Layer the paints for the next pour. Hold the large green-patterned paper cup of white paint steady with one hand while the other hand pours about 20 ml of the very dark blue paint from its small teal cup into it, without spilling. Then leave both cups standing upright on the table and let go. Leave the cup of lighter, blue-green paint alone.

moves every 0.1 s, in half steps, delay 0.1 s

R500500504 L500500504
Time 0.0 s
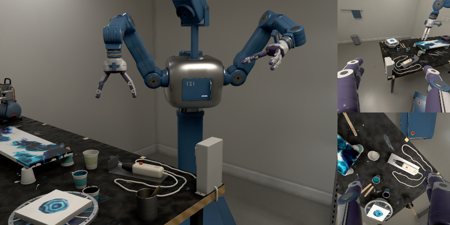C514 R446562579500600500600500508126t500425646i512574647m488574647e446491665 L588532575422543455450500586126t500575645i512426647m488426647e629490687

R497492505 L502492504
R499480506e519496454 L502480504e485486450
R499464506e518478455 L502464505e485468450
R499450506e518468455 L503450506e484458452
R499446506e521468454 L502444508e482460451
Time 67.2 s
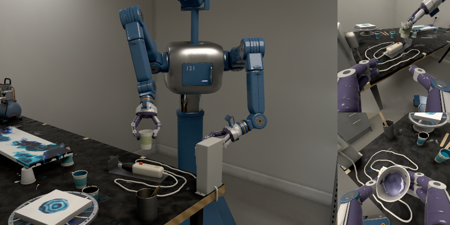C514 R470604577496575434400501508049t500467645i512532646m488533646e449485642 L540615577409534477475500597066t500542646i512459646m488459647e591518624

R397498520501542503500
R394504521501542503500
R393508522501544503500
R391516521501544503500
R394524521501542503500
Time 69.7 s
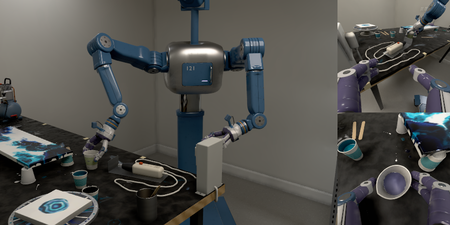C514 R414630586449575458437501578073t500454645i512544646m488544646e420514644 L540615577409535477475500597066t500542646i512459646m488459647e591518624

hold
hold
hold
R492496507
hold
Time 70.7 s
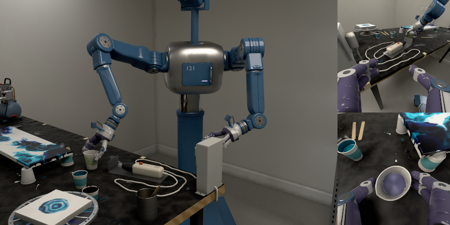C514 R413630586449575458437501578073t500454645i512544646m488545646e420514645 L540615577409535477475500597066t500542646i512459646m488459647e591518624

R495494509i500501500
R498488512t500496500i500505500m500504500
R504480518
R510466526
R520452534
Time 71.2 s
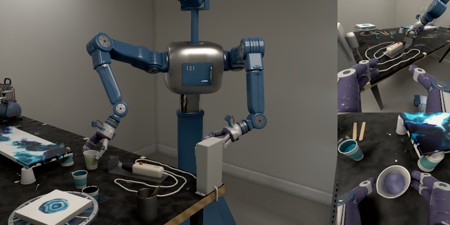C514 R415628587449575458437501577080t500451645i512548646m488548646e417513648 L540615577409535477476500597066t500542646i512459646m488459647e591518624

R526436540502502501500
R528424544
R528416544
R523416541
R514428536501502503500
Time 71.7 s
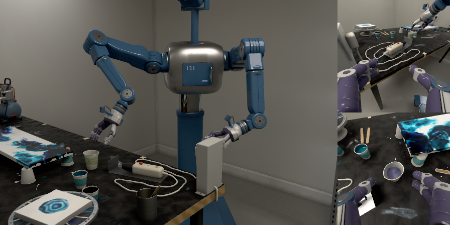C514 R424611595449575458437500578081t500450645i512549646m488548646e408512664 L540615577409534477476500597066t500542646i512459646m488459647e591518624

R506444531
R498464524
R492482518
hold
hold
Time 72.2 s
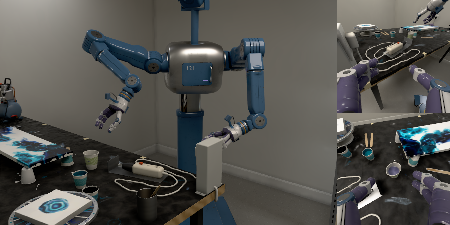C514 R428601598448575459438499578081t500450645i512549646m488548646e407511668 L540615577409534477475500597066t500542646i512459646m488459647e591518624

hold
hold
hold
hold
hold
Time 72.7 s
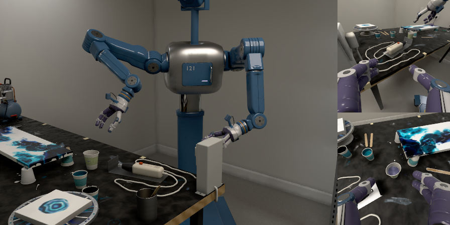C514 R428601598448575459438499578081t500450645i512549646m488548646e407510668 L540615577409535477475500597066t500542646i512459646m488459647e591518624

hold
hold
hold
hold
hold
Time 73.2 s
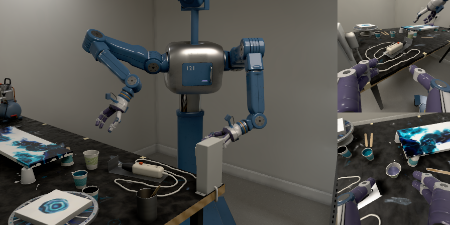C514 R428601598448575459438499578081t500450645i512549646m488548646e407510668 L540615577409535477475500597066t500542646i512459646m488459647e591518624

hold
hold
hold
hold
hold
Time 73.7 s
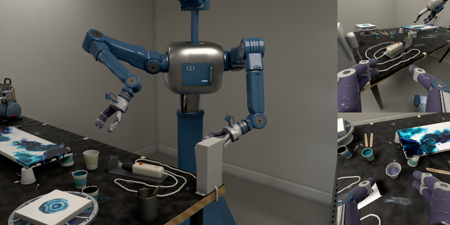C514 R428601598448575459438499578081t500450645i512549646m488548646e407510668 L540615577409535477475500597066t500542646i512459646m488459647e591518624

hold
hold
hold
hold
hold
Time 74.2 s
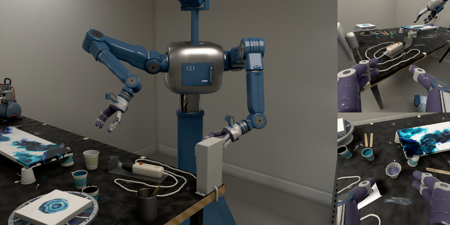C514 R428601598448575459438499578081t500450645i512549646m488548646e407510668 L540615577409535477475500597066t500542646i512459646m488459647e591518624

hold
hold
hold
hold
hold
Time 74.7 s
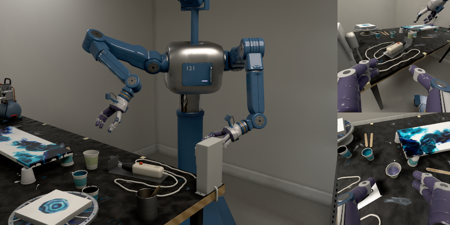C514 R428601598448575459438499578081t500450645i512549646m488548646e407510668 L540615577409535477475500597066t500542646i512459646m488459647e591518624

hold
hold
hold
hold
hold
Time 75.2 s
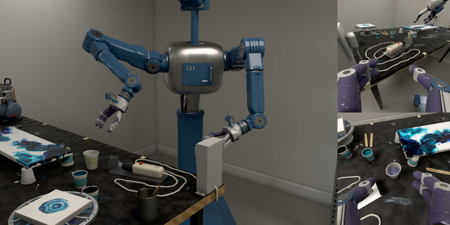C514 R428601598448575459438499578081t500450645i512549646m488548646e407510668 L540615577409535477475500597066t500542646i512459646m488459647e591518624

hold
hold
hold
hold
hold
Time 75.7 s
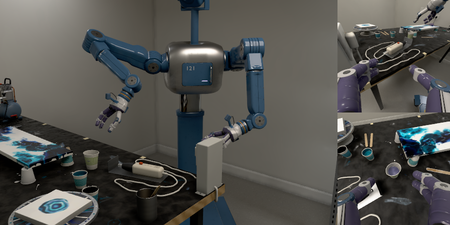C514 R428601598448575459438499578081t500450645i512549646m488548646e407510668 L540615577409535477475500597066t500542646i512459646m488459647e591518624

hold
hold
hold
hold
hold
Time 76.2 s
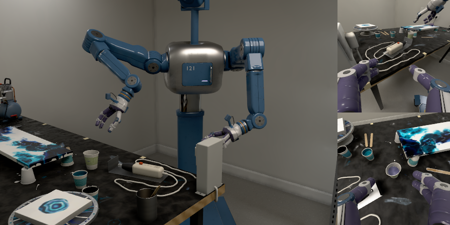C514 R428601598448575459438499578081t500450645i512549646m488548646e407510668 L540615577409535477475500597066t500542646i512459646m488459647e591518624

hold
hold
hold
hold
hold
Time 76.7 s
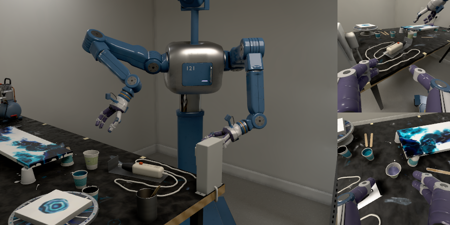C514 R428601598448575459438499578081t500450645i512549646m488548646e407510668 L540615577409535477475500597066t500542646i512459646m488459647e591518624

hold
hold
hold
hold
hold
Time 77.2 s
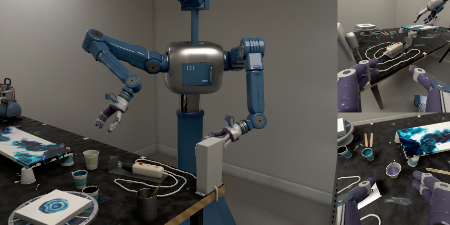C514 R428601598448575459438499578081t500450645i512549646m488548646e407510668 L540615577409535477475500597066t500542646i512459646m488459647e591518624

hold
hold
hold
hold
hold
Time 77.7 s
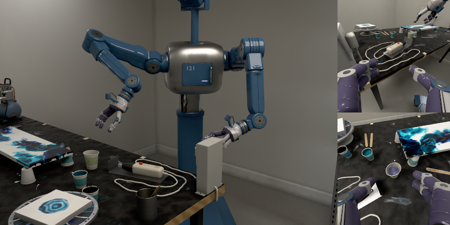C514 R428601598448575459438499578081t500450645i512549646m488548646e407510668 L540615577409535477475500597066t500542646i512459646m488459647e591518624

hold
hold
hold
hold
hold
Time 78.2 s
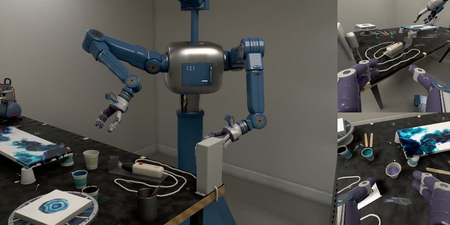C514 R428601598448575459438499578081t500450645i512549646m488548646e407510668 L540615577409535477475500597066t500542646i512459646m488459647e591518624

hold
hold
hold
hold
hold
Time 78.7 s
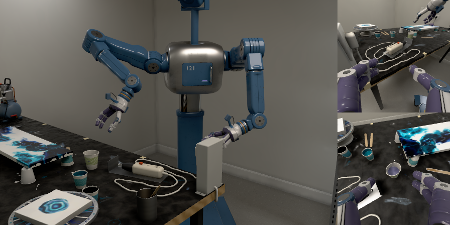C514 R428601598448575459438499578081t500450645i512549646m488548646e407510668 L540615577409535477475500597066t500542646i512459646m488459647e591518624

hold
hold
hold
hold
hold
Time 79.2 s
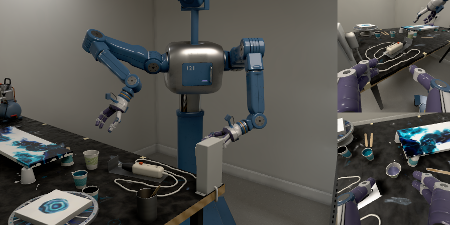C514 R428601598448575459438499578081t500450645i512549646m488548646e407510668 L540615577409535477475500597066t500542646i512459646m488459647e591518624

done
